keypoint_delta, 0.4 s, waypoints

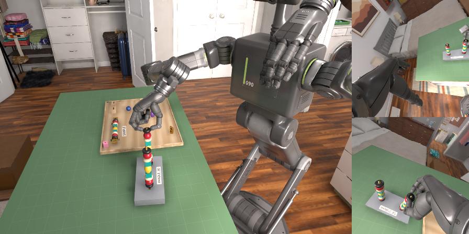R -98 466 697, 3 95 -31, -100 0 -9, 12, tips 17 27 107, 18 64 109, 6 44 68, -10 41 60, -21 41 54. L 233 205 539, 0 100 0, 77 0 64, 96, tips 15 12 123, 21 -106 124, 4 -106 125, -13 -107 122, -28 -104 102. Base. Camera 643, 0 51 86, 100 0 0

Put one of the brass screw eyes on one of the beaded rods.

R497466545508501502491501500t499495500i499507499m500500506r500500504l500499505 L500500500 B500500500
